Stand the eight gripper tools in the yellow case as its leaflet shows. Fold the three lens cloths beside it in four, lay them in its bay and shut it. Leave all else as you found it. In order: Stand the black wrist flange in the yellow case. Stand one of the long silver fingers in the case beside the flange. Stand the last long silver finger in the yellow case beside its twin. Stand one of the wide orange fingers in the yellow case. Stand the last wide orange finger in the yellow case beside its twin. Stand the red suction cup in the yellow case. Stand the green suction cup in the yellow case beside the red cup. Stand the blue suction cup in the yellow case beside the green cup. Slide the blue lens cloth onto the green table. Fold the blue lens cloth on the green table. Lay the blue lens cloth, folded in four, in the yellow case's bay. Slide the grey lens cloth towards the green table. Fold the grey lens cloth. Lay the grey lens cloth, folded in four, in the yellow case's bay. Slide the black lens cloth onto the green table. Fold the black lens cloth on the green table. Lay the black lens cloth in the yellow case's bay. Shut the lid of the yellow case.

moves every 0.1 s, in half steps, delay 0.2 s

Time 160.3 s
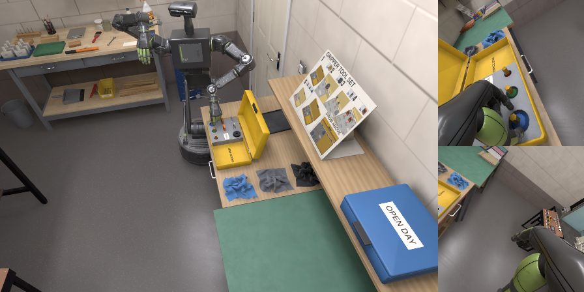C547 R378726646500600500500500400096t515488623i521606624m504606625r487607622l472604602e322702719 L467838616487599496468500595020t516478624i515429625m506456568r490459561l478460555e530759672

Li500501500m500500502r500500502l501501504
Lm500500502r500500502
Lr500500502
L500492503m500500502r500500502
L501484504r500500502e501488499
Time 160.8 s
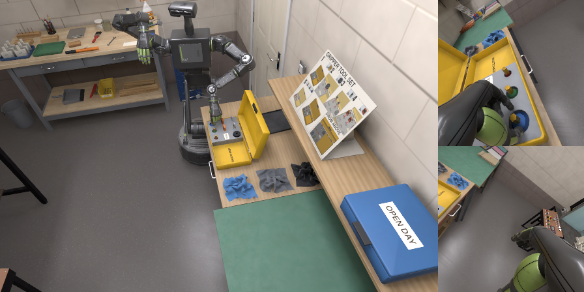C547 R378726646500600500500500400096t515488623i521606624m504606625r487607622l472604602e322702719 L467838616487599496468500595019t516477624i515429625m506457572r490459563l479461559e530759672

L501470504e501476501
L500456506
L498446510
L503438517
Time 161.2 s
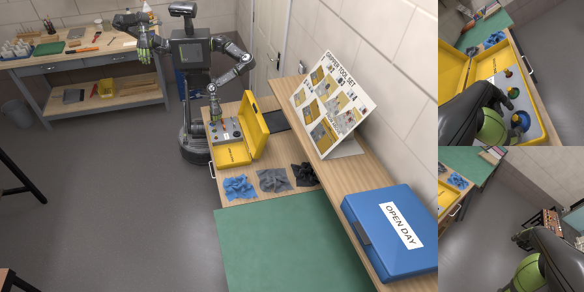C547 R378726646500600500500500400096t515488623i521606624m504606625r487607622l472604602e322702719 L467833617487599495468500595019t516477624i515429625m506457574r490459565l479461560e531755673

L507436530500504500500
L512442541500506503500
L515450550500508503500e536472534
L516452554500510503500e538474539
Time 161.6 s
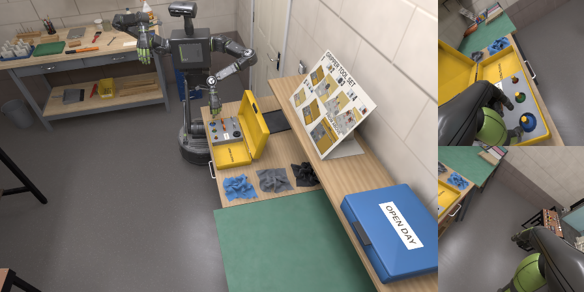C547 R378726646500600500500500400096t515488623i521606624m504606625r487607622l472604602e322702719 L468821621486599495470500595019t516477624i515429625m506457574r490459566l479461560e536749678

L518454555500510503500e539478543
L518454555501508501500
L515456553500508500500
L511462545499508501500
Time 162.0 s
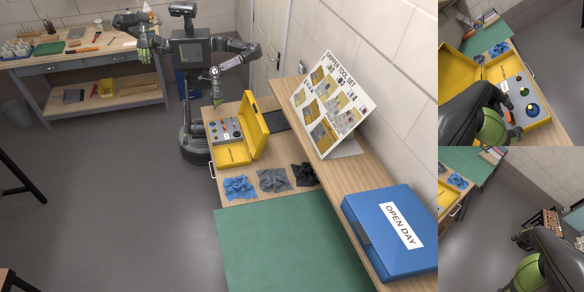C547 R378726646500600500500500400096t515488623i521606624m504606625r487607622l472604602e322702719 L472810633484599496476500597019t516477624i515429625m506457574r490459566l479461560e545744687

L508470534500506503500
L507480524
L505488514
L501494507
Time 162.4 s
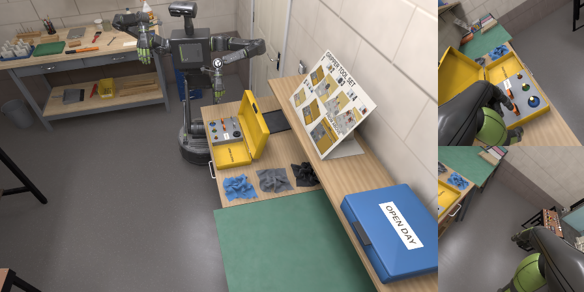C547 R378726646500600500500500400096t515488623i521606624m504606625r487607622l472604602e322702719 L474803641483598496481500598019t516477624i515429625m506457574r490459566l479461560e550742694

L500496503500502500500
hold
hold
hold
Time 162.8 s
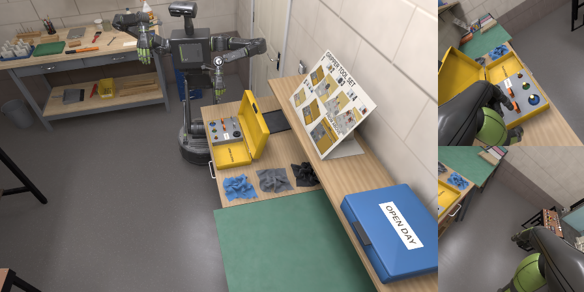C547 R378726646500600500500500400096t515488623i521606624m504606625r487607622l472604602e322702718 L474802642483598497481500598019t516477624i515429625m506457574r490459566l479461560e550742695

R500500503500502497500
R500502503502504493500
R500506506503508486500
R500510506506512480500e491506511
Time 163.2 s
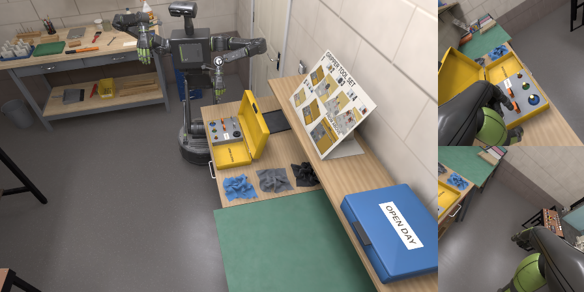C547 R378726646503600500499500400096t515488623i521606624m504606625r487607622l472604602e322703719 L474802643483598497481500598019t516477624i515429625m506457574r490459566l479461560e550742695

R500510506506514475500e491504517
R501512507509518469500e488506517
R503514509512522463500e484510518
R504514507513526456500e484514521
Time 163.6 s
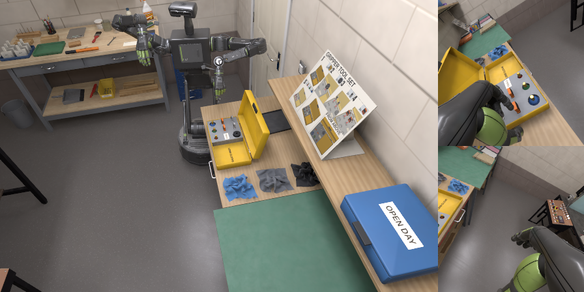C547 R379729647521598504488507401096t515488623i521606624m504606625r487607622l472604602e319704722 L474802642483598497481500598019t516477624i515429625m506457574r490459566l479461560e550742695

R503512506516532451500e481516524
R503510506519536445500e480518525
R503508503522538439500e478520527
R501504501526542435500e477524528
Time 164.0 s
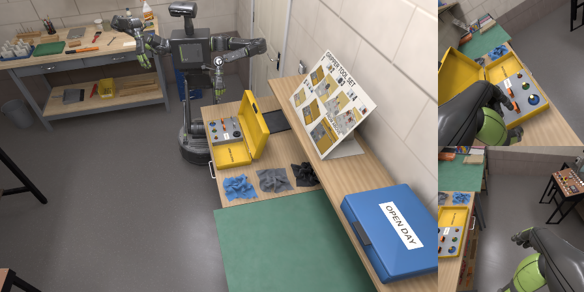C547 R381732648557582506472526408096t515488623i521606624m504606625r487607622l472604602e315708727 L474802642483598497481500598019t516477624i515429625m506457574r490459566l479461560e550742695

R499500499531546428500e477528528
R494498494535548424500e474532528
R489496489541550418500e474536528
R482494484546552413500e476538527
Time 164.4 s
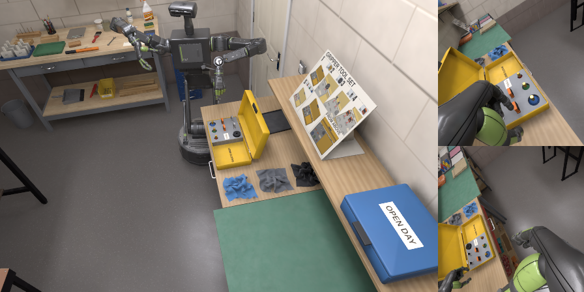C547 R382731647591541495468563429096t515488623i521606624m504606625r487607622l472604602e310714733 L474802642483598497481500598019t516477624i515429625m506457574r490459566l479461560e550742695

R473496478552554407500e474544525
R465502476558554405500e476548521
R458512471563552402500e477550520
R451522467569550399500e479552515
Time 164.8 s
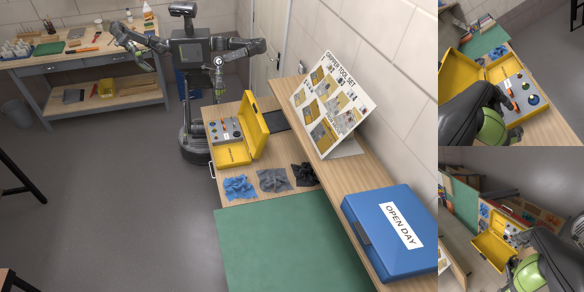C547 R376729640590483460505595469096t515488623i521606624m504606625r487607622l472604602e304723738 L474802642483598497481500598019t516477624i515429625m506457574r490459566l479461560e550742695

R450538465576546395500e479554510
R451556467579544392500e482556507
R455572468583542394500e483558503
R464588474588540392500
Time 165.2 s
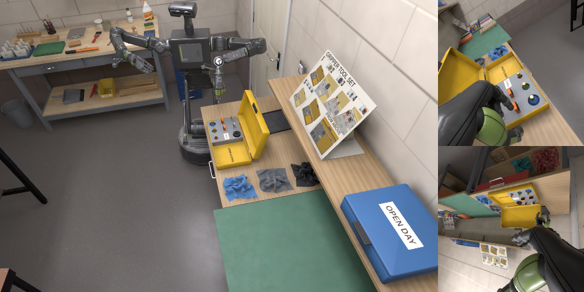C547 R363736631542464417571570505096t515488623i521606624m504606625r487607622l472604602e300735740 L474802642483598497481500598019t516477624i515429625m506457574r490459566l479461560e550742695

R476600478588538392500
R490606484588536395500
R504604487585534398500
R520594489580534405500
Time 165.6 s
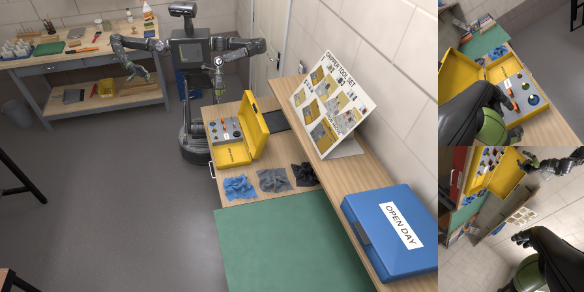C547 R356760625501512401600490500096t515488623i521606624m504606625r487607622l472604602e297747739 L474802642483598497481500598019t516477624i515429625m506457574r490459566l479461560e550742695

R535580491573530417500
R543566492565528429500e502548453
R550554494560526439500e505538448
R555542496556524448500e508524442
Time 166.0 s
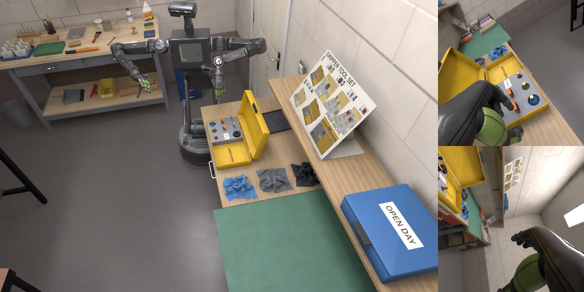C547 R362781623505563423571444458096t515488623i521606624m504606625r487607622l472604602e297760730 L474802642483598497481500598019t516477624i515429625m506457574r490459566l479461560e550742695

R558538502553522457500e511516442
R558532508549522464500e513510442
R555530511547520471500e515504444
R551526515544520476500e518494444
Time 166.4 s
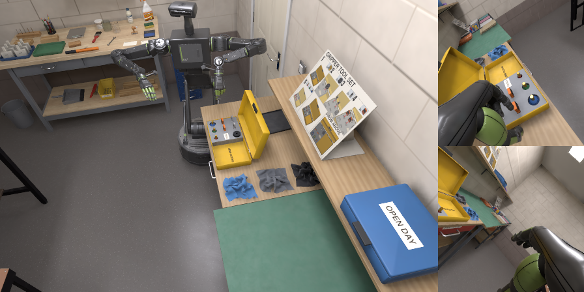C547 R375791624520585451541448425096t515488623i521606624m504606625r487607622l472604602e300764718 L474802642483598497481500598019t516477624i515429625m506457574r490459566l479461560e550742695

R545524518540522484500e518488446
R538520519537522489500e518482449
R531516520534520492500e522480454
R525514520530520496500e520480458
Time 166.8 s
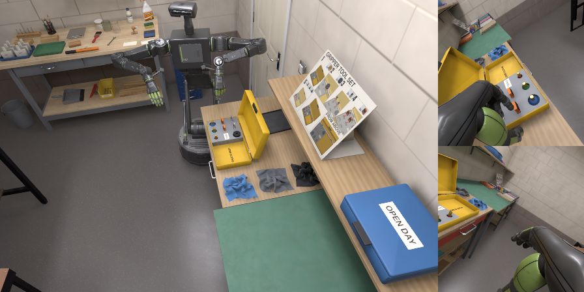C547 R385797627527593476521470407096t515488623i521606624m504606625r487607622l472604602e304762706 L474802642483598497481500598019t516477624i515429625m506457574r490459566l479461560e550743695

R518512519525520500500e517476463 Le500496500
R511514517521520502500e517478466
R507506516517518503500e516476473 Le501498501
R503504514516516504500e516474476
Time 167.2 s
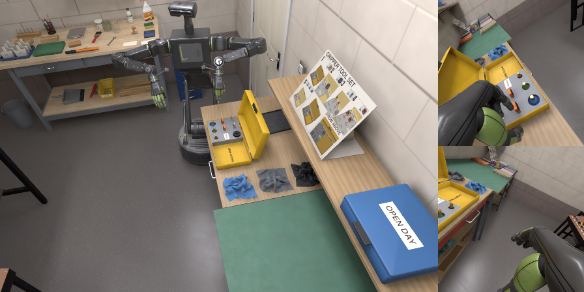C547 R389801632526596491506489401096t515488623i521606624m504606625r487607622l472604602e307757698 L474802642483598497481500598019t516477624i515429625m506457574r490459566l479461560e550742695

R501504513511514506500e510480482
R498500510508512506500e510486485
R498500507507508504500e510486487
R497500506504506501500
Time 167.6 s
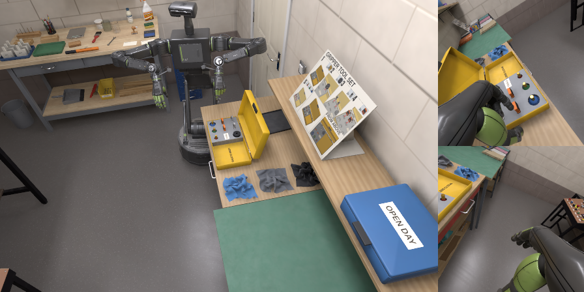C547 R389802634522598497495498400096t515488623i521606624m504606625r487607622l472604602e310753694 L474802642483598497481500598019t516477624i515429625m506457574r490459566l479461560e550741695

R499498504501504501500
R500498503
hold
hold
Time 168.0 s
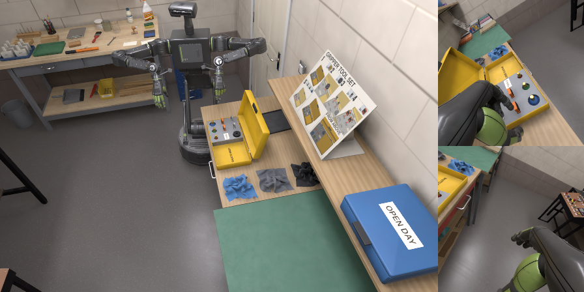C547 R389802635521598498492500400096t515488623i521606624m504606625r487607622l472604602e311752693 L474802642483598497481500598019t516477624i515429625m506457574r490459566l479461560e550742695

hold
hold
R501496504
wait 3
B501498500
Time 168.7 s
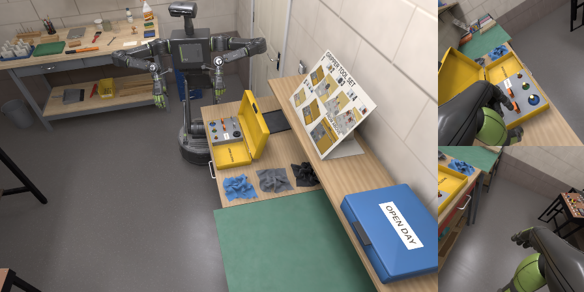C547 R389802635521598498492500400096t515488623i521606624m504606625r487607622l472604602e311752693 L474802642483598497481500598019t516477624i515429625m506457574r490459566l479461560e550742695

B504491502
B508481504
B511471505
B515462506
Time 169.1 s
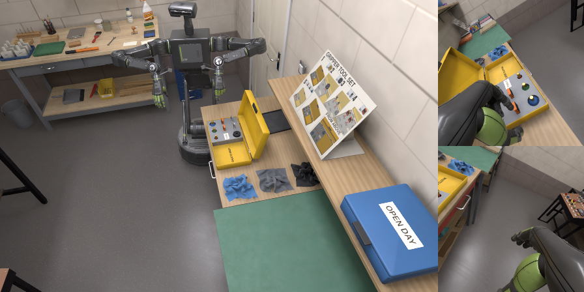C547 R387801634520598498492500400096t515488623i521606624m504606625r487607622l472604602e307752691 L473802641482598496481500598019t516477624i515429625m506457574r490459566l479461560e547742694

B519454508
B521447509
B523443510
B524441510
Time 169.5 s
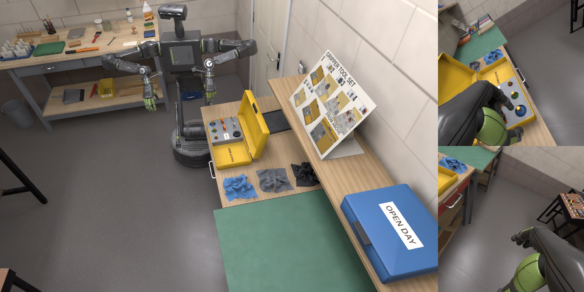C547 R369802624521598499494500400096t515488623i521606624m504606625r487607622l472604602e289752680 L454802634483598496479500598019t516477624i515429625m506457574r490459566l479461560e528742688

B525440510
B525440510
B524441511
B522445510
